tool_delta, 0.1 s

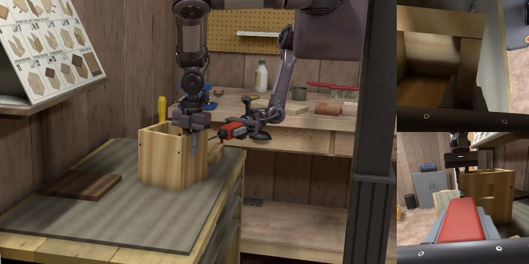R 114 465 1756, -52 -2 -86, -86 -1 52, 42. L -13 472 1548, -2 100 -3, 85 0 -52, 16. Base. Camera 595, 1 26 97, 100 -2 0

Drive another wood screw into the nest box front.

R502500518500500502490 L516501498499503500485 B500500500
